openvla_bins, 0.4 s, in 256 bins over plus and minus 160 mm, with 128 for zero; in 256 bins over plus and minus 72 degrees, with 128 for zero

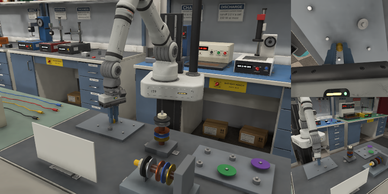R -141 98 1065, 0 94 33, -76 22 -62, 15. Base. Camera 466, 0 -95 -32

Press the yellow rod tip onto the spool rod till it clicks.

138 97 106 128 128 128 0 128 128 128
